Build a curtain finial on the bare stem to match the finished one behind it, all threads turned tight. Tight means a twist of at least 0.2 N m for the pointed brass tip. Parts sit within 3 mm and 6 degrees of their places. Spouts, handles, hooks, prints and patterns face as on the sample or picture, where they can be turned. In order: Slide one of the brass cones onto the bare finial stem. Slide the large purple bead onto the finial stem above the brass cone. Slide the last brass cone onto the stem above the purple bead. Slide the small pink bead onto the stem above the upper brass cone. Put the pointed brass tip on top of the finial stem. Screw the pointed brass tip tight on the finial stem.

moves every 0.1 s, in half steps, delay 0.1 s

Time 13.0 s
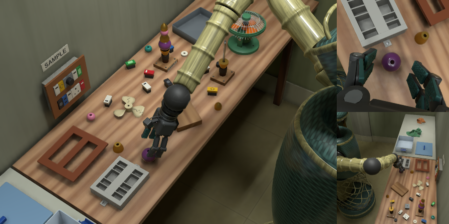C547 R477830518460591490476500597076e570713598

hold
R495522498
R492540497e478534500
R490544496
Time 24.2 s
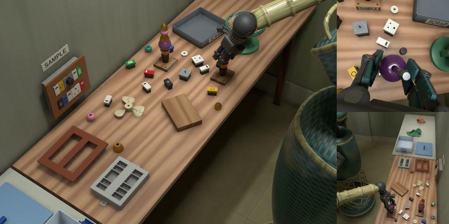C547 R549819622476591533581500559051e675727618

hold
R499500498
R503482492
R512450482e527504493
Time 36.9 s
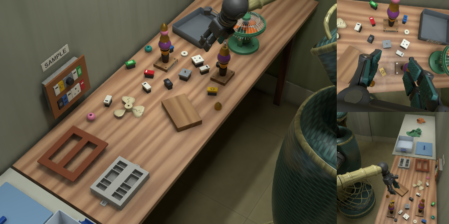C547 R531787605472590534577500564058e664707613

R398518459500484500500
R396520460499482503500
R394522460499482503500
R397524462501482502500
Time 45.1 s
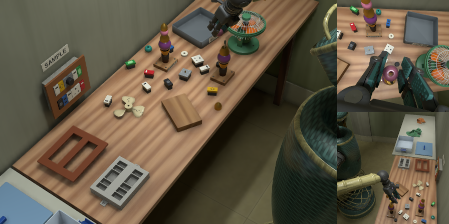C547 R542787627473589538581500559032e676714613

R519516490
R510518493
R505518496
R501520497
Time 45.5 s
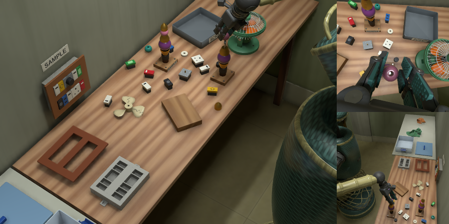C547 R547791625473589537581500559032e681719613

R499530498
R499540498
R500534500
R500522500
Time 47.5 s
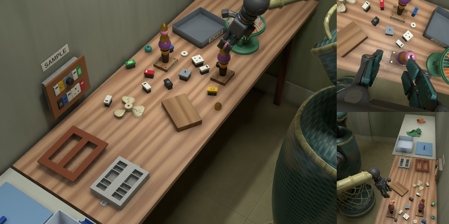C547 R549790605468593521552499585052e686721612

R488532451494434485500e472496510
R486534456496436485500e459490511
R486538458497436484500
R488540462500436485500
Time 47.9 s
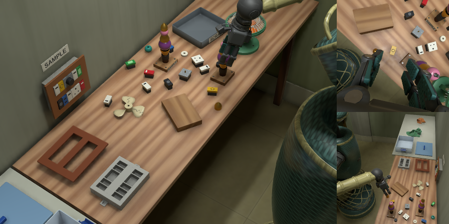C547 R547797594474597502505499600052e680720614

R487540464502436484500
R488540466504436485500
R487544469505436487500
R488546468507436486500
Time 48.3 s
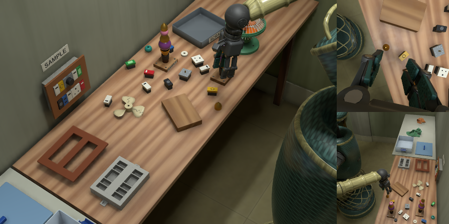C547 R544806587487599494457499590052e666716617

R488552468510436487500
R487558471511438489500
R489570474509448492500
R491580480507460495500
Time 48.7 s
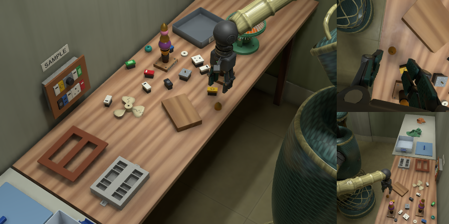C547 R541819580498600498420500560052e648713618

R495576489504478498500
R501562497
R502534499
R500508500
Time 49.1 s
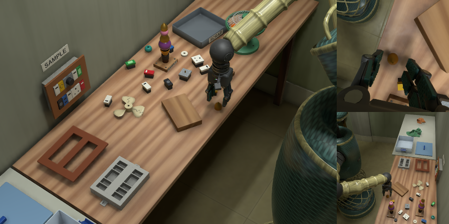C547 R541834578500600500412500548052e636716620

hold
hold
R499522498e492516506
R498544496
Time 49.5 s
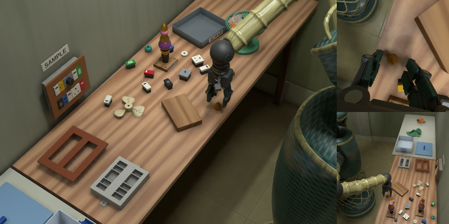C547 R540835578500600500413500549052e636717620

R499544498
R501530497
R501514497
hold
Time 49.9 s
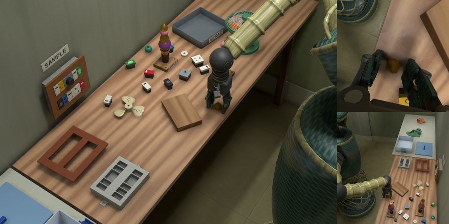C547 R540843578500600500413500549052e632721622

hold
hold
R500500500500500500465
hold
hold
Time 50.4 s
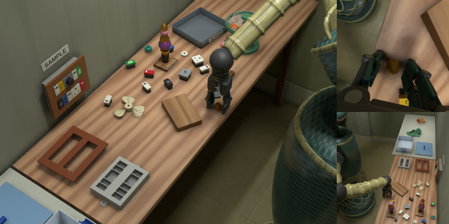C547 R540843578500600500413500549046e632721622

hold
hold
hold
R499482498
R500450500
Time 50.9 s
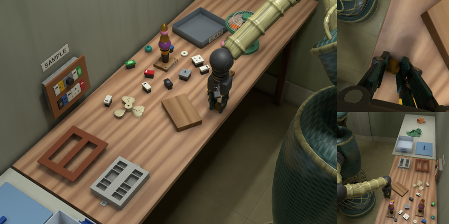C547 R540843578500600500413500549026e632721622

R494424507500490500500
R484412518500470500500
R477416532499452498500
R474428541501442497500
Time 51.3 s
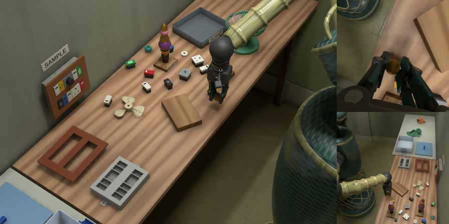C547 R539829580499600500408499539026e638716620

R473436544502438499500
R476440545500436500500
R478444546500434500500
R481450547502434499500
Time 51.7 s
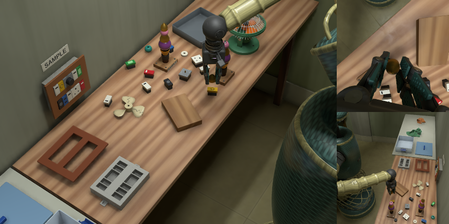C547 R534814590500600499400500493026e642714619

R485452548502436499500
R488450549500436500500
R492450553500436500500
R497452560502436499500
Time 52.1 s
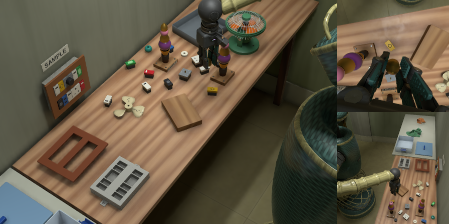C547 R530803601500600499416500446026e645715619

R510454563502436499500
R526456567500436500500
R541464561500450500500
R549478542502472499500
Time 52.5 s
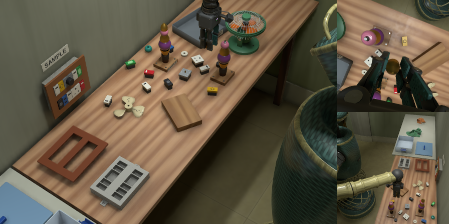C547 R533793615500600499452500412026e652718620

R537486521502488499500
R517494504
hold
R497500499
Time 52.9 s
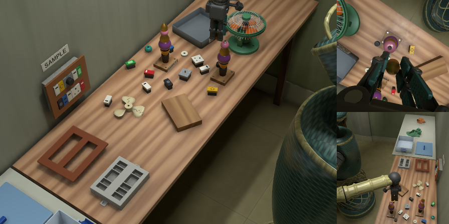C547 R541789621500600500464500407026e660721620

hold
R508500499500498500500
R520500502500494500500
R530502505500494500500
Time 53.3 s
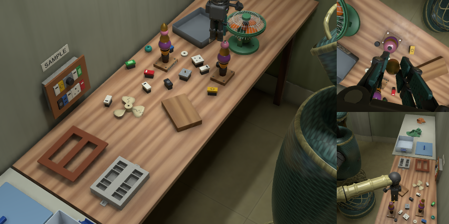C547 R541790621500600500464500407026e661721620

R532508504500494500500
R525512502500496500500
R513516501
R506518499
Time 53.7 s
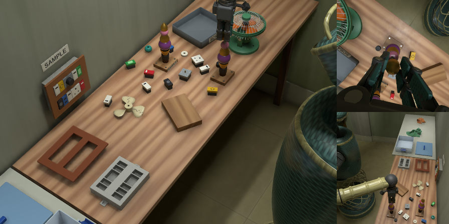C547 R547791622500600500468500405026e668725620

R502516499
R499512498
R499510498
R499506498500522500500
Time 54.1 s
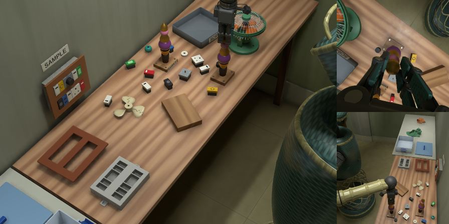C547 R548795622500600500468500405026e668727620

R499500498501564502500e500502500
R499500498500594500500
R499500498500602500500
R499500498500602500500
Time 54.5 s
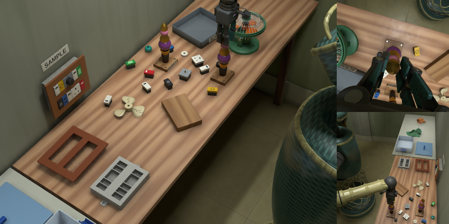C547 R548796622500600500432500427026e668726620

R499500498500604500500
R500500500500604500500
R500500500501602502500
R500500500501602502500
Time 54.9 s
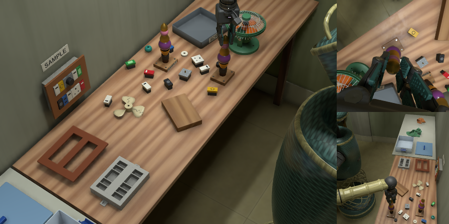C547 R548796622500600500400500497026e667723619

R500500500500604500500
R500500500500604500500
R500500500501602502500e498492496
R502500499500602500500
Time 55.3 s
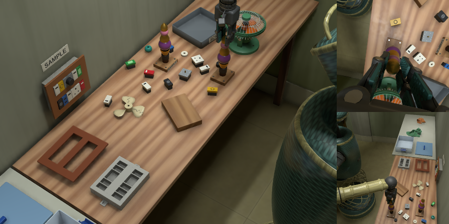C547 R548796622500600500427500569026e667719618

R502500499500604500500
R501500497500604500500
R501500497500602500500
R501500497500602500500
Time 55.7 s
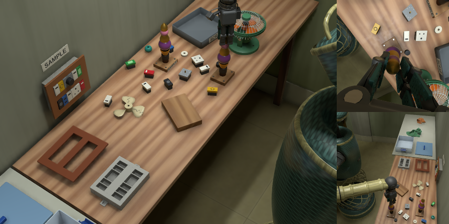C547 R548796623500600500498500600026e666716617

R501500497500604500500
R501500497500602500500
R501500497500602500500
R501500497500604500500e494478492
